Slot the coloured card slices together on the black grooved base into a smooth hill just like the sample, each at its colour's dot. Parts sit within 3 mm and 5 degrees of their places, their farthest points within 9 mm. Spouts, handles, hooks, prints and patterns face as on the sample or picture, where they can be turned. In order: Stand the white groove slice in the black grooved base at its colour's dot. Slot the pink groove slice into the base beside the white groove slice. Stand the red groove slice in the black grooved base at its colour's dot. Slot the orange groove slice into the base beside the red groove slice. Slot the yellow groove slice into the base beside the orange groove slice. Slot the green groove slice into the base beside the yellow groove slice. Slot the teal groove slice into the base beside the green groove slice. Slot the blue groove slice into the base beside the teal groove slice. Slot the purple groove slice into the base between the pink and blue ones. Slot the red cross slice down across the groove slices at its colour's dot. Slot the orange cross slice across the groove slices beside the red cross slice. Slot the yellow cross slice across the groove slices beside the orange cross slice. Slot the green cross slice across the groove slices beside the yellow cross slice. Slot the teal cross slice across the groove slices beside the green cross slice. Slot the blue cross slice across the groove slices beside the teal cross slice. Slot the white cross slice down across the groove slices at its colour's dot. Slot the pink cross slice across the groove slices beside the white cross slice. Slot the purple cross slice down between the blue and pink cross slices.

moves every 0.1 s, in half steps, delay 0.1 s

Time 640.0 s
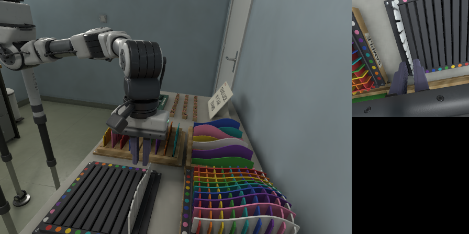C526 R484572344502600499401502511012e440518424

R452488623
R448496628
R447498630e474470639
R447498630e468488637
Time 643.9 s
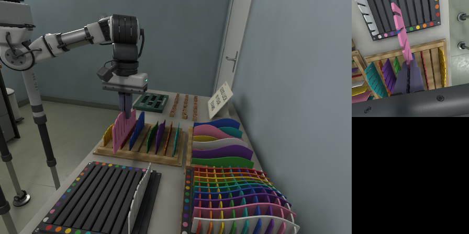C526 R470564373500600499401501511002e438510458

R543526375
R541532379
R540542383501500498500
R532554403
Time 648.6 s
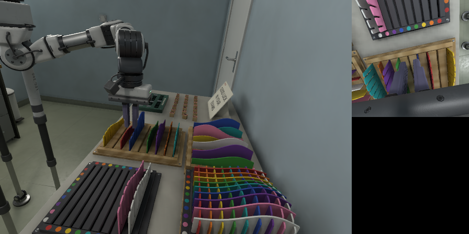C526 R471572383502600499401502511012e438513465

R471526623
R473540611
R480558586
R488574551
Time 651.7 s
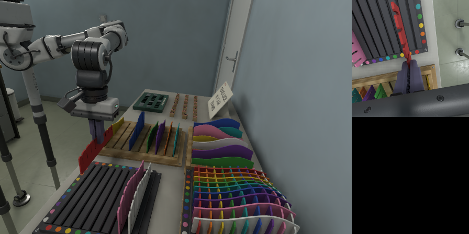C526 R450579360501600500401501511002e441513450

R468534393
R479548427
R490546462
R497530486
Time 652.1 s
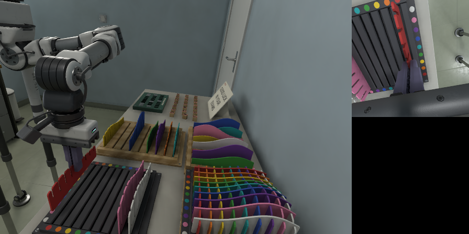C526 R445587344501600500401501511002e442518434

R499512497
hold
hold
hold
R501508503504500499500
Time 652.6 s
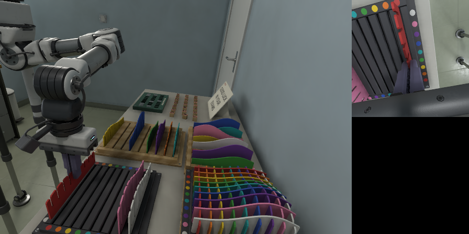C526 R445589343501600499401501511002e442519434

R501518503509500499500
R502522501509500499500
R501518498
R499510496
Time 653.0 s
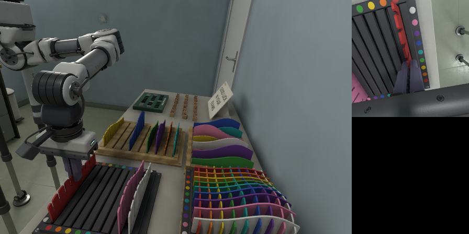C526 R445591343501600503401501511002e442520431

R498506493
R500508494496500501500
R501510498491500501500
R499514502491500501500
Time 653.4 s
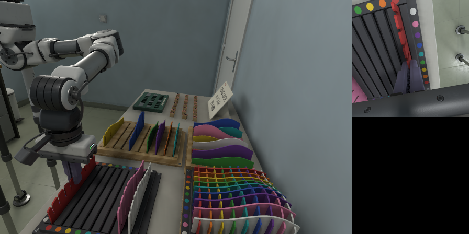C526 R445593343501600504401501511002e442521430

R501514503494500500500
R501508503
R500502500
R500502500
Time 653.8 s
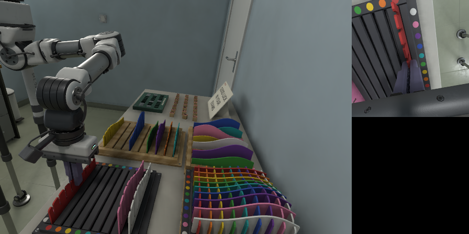C526 R445594343501600499401501511002e442522433

hold
hold
R500502500500500500510
hold
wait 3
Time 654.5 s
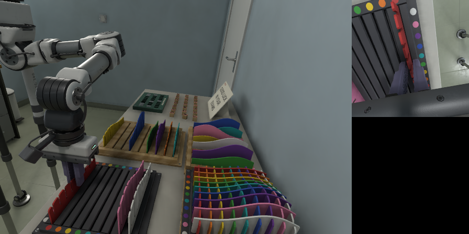C526 R445594343501600499401501511012e442522433

hold
R500490500
R502476501
R502452501
R501430503500498500500
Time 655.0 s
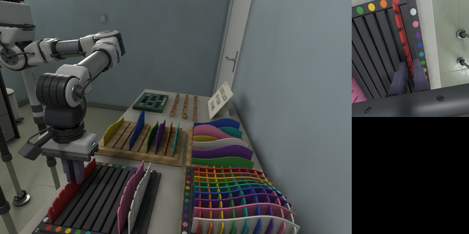C526 R445591343501600499401501511012e442521433

R509424512500488500500
R523434525500472500500
R538452541500448500500
R549468554499422502500
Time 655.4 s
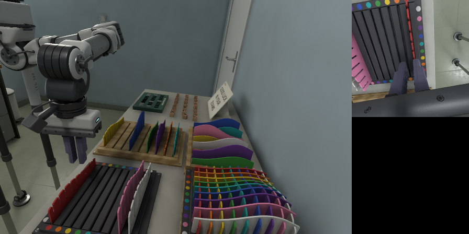C526 R448578346501600499400501499012e441514436

R556482564500404500500
R559494568500396500500
R559498568500394500500e499506555
R559500568499394502500e500512553
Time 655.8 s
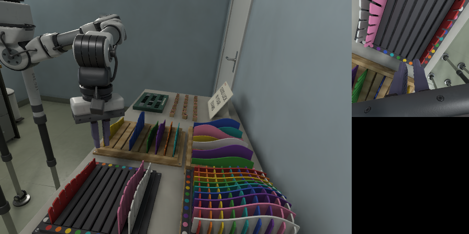C526 R459574359501600499422500438012e439509447

R558502570499394502500
R560500570500394500500
R559500568500392500500e493502542
R561502568500392500500e496512541
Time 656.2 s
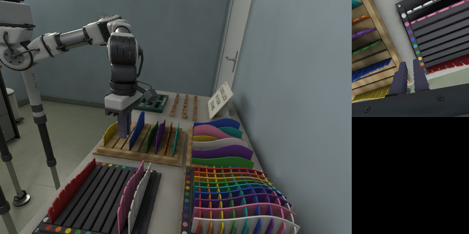C526 R472574375501600499493499400012e438509459

R559502568502394501500e495510537
R559500568502394501500e489492530
R557500567500394500500
R561502568500394500500
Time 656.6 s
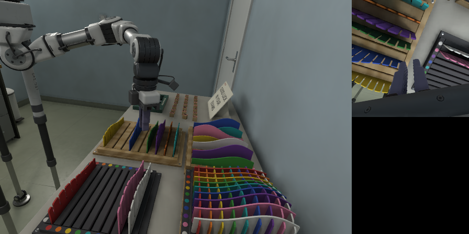C526 R482574386501600499555499416012e437510464

R559502568500396500500
R561500568502400501500
R556500564500420500500
R551500561500448500500
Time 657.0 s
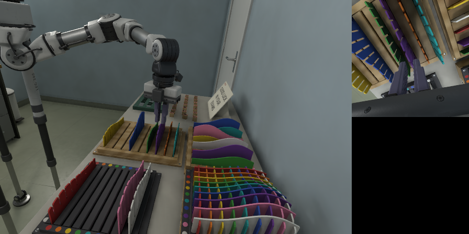C526 R495574400500600499596499472012e435508468

R535502544500474500500
R520502522
R506502506500498500500
hold
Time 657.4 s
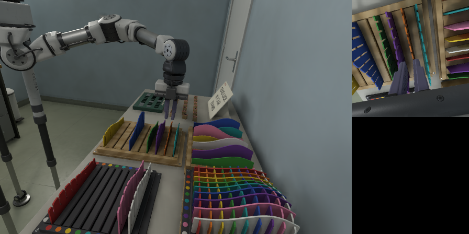C526 R501575408501600499599499489012e435508470

R500500500
hold
hold
R503518499503500499500
R503538499
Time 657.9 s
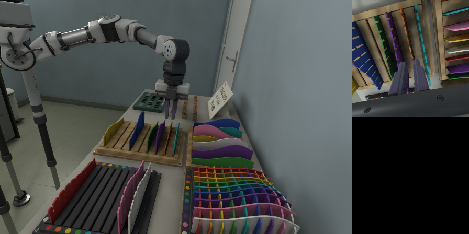C526 R501575408501600499599499489012e435509470

R503562497
R503572499
R500570500
R499556502
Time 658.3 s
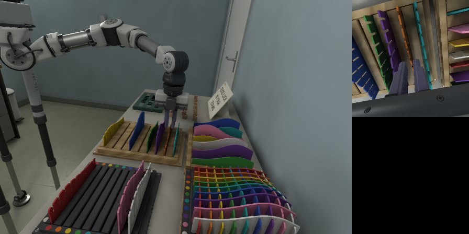C526 R502585407501600500599499489012e437513469

R500534500
R500516500
R500506500
hold
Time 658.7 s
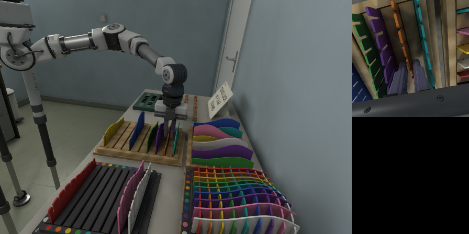C526 R502593407501600500599499489012e438517469

hold
hold
R500500500500500500488
hold
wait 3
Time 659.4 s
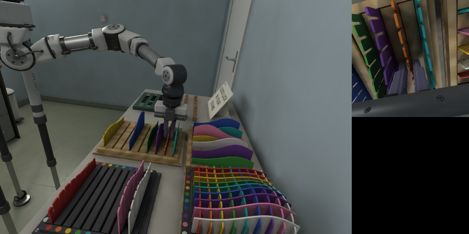C526 R502593407501600500599499489010e438517470

hold
R500492500
R500478500
R502450501
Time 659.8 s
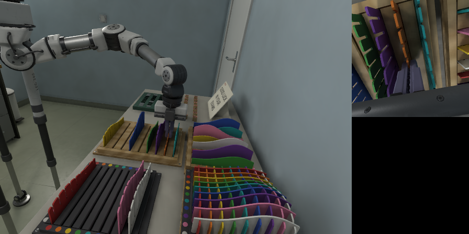C526 R502593407501600500599499489002e438517470

R502422501
R500402500
R498400499500502500500
R493412489500512500500e494484500
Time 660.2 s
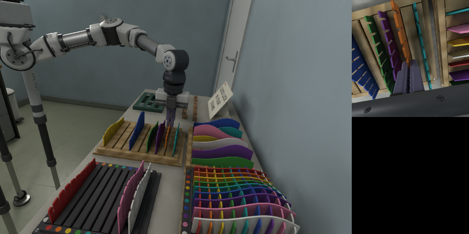C526 R502580407501600500599499489002e436511469

R482434474500526500500e500498500
R466460458500550500500
R455476441500576500500
R448490432502596501500
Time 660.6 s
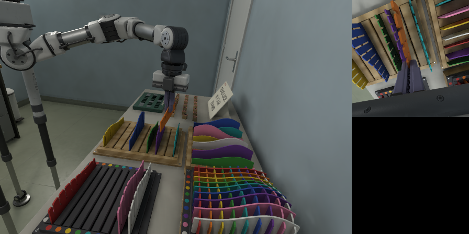C526 R497565402502600500594498465002e435507468

R443502429501604503500
R443508429499606502500
R443510427499606502500
R443510427500606500500
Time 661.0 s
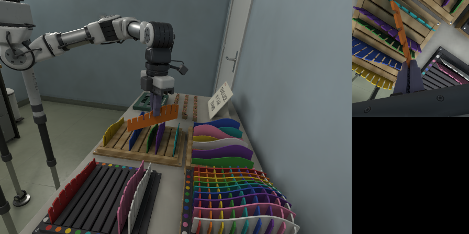C526 R487565389501600500556500417002e437509465

R441510426500606500500
R441510428498606499500
R443510429497606501500
R443510429499606502500
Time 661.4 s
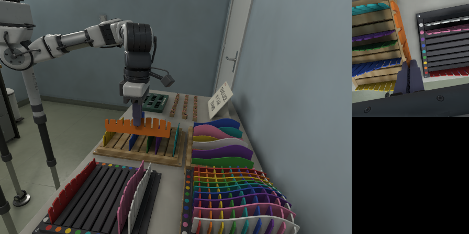C526 R474567373501600499477500403002e440513456

R443510427500606500500
R441510426500606500500
R443512429500606500500
R443518429500604500500
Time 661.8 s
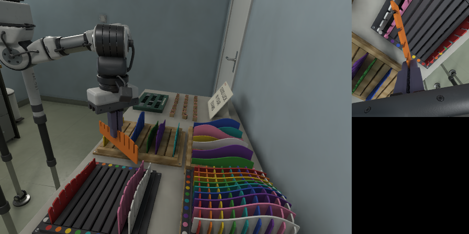C526 R464569360501600499423500436002e441516448

R444526431500600500500
R451538440500582500500
R465552456499554502500
R480564474497528501500
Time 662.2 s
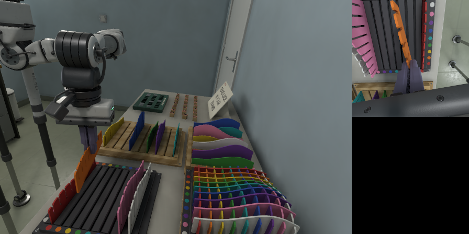C526 R453574347501600500400501498002e442520437

R491570488498512499500
R497558497
R500534500500500500500
R500512500
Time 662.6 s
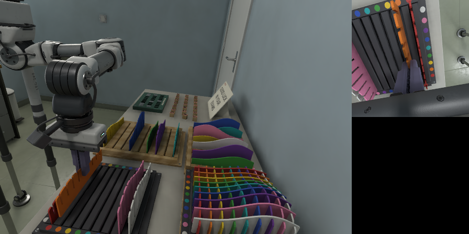C526 R450587343501600499401501511002e443527434

hold
hold
hold
R499508502504500499500
R499516502510500497500
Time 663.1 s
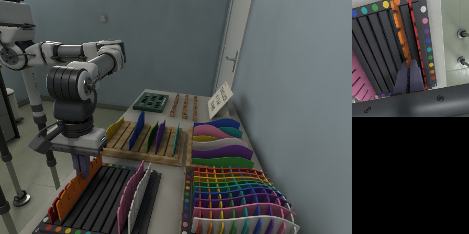C526 R450588343500600499401501511002e443528434

R500520500
R501516498504500499500
R499510496
R500506494
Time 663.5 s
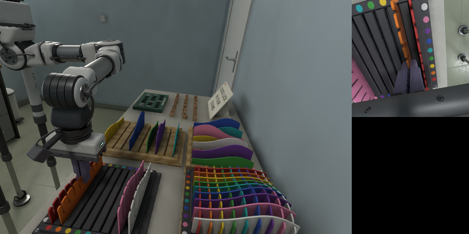C526 R450592343502600503401501511002e443528431

R499508496496500501500
R501510498491500501500
R499514502491500501500
R501514503494500500500
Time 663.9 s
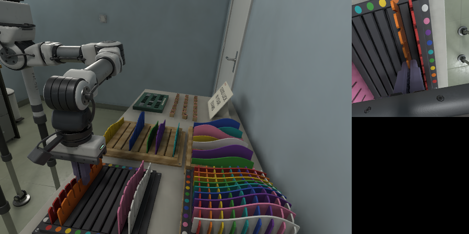C526 R450593343501600501401501511002e444530433

R499508502
R500502500
R500500500
hold
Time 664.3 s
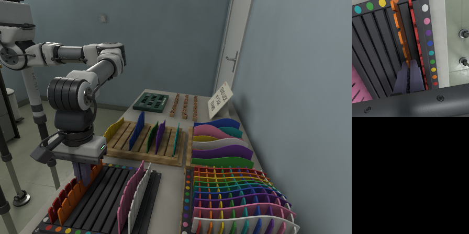C526 R450594343501600499401501511002e444530434

hold
R500500500500500500510
hold
hold
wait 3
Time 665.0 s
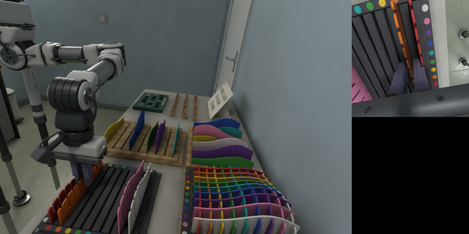C526 R450594343501600499401501511012e444530434

R500492500
R500474500
R501452504
R502432513
R500428536
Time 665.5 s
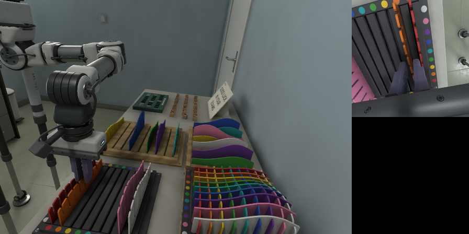C526 R450588343501600499401501511012e443526435

R500440570
R500462602
R499482623
R497494633
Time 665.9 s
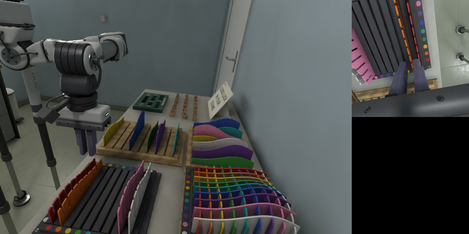C526 R450578355501600499401501511012e443521447

R498500637
R498502637
R498502635
R499506633
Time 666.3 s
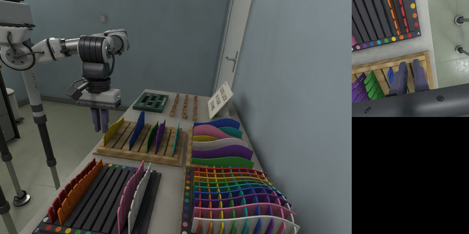C526 R449577386501600499401501511012e435521479

R498516631
R498532612
R497552580
R499562544502500501500
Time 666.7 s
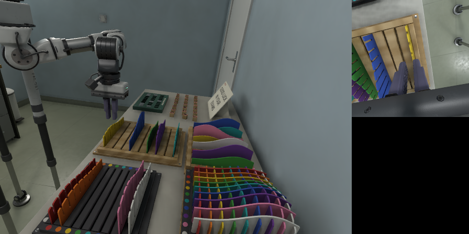C526 R449581410501600499401501511012e423524499

R500562517
R501548504
R498528499
R500512500
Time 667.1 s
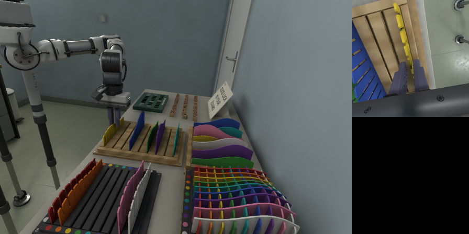C526 R449592414500600499401500511012e423528501

hold
hold
hold
R500498500500500500488
hold
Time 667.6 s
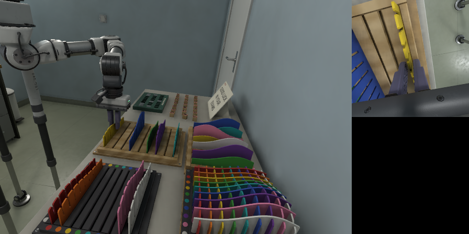C526 R449593414501600500401501511012e423529501

hold
hold
hold
hold
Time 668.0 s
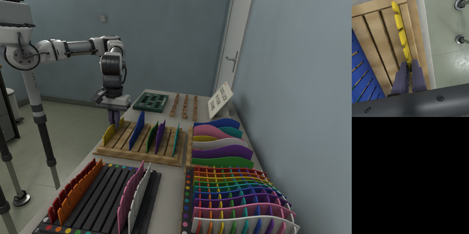C526 R449593414500600500401501511003e423529501

R500492500
R500478500
R499458496
R502440488
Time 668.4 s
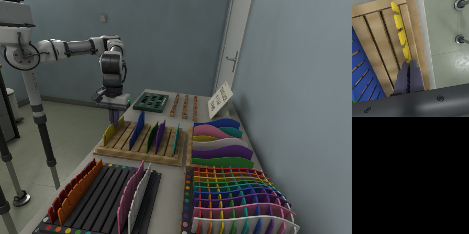C526 R449591414500600500401500511002e423528501

R504434465
R507440432
R509456399
R511472379
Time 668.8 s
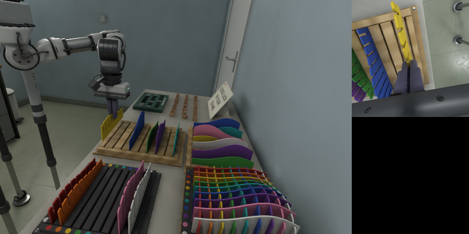C526 R450579407501600500401501511002e426522495

R512484371
R513490369e550500378
R511492368
R511494368500500500500
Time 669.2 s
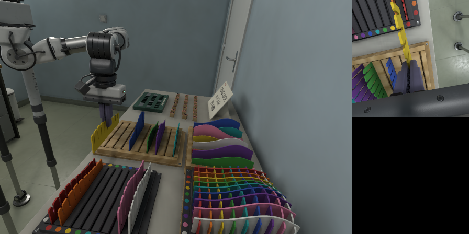C526 R452575379500600500401500511002e439519465

R512494371
R512500371
R511516385
R509536410
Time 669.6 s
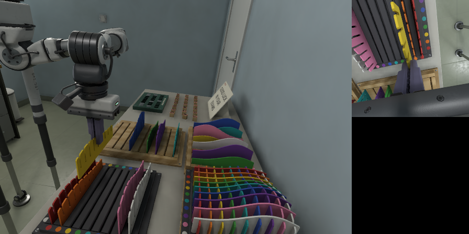C526 R454573356500600500401500511002e442519446

R506554443
R503566473
R502558494
R500536500
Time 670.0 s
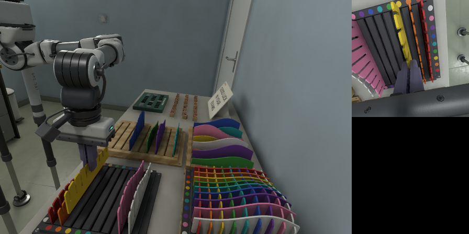C526 R455583342500600500401500511002e443524432

hold
R500502500
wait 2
R500500500
R500502500
R500508500504500499500
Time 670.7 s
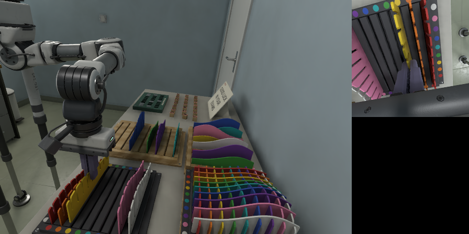C526 R455587342501600499401501511002e443526432

R499514502508500496500
R499518502508500496500
R500516500
R501512496
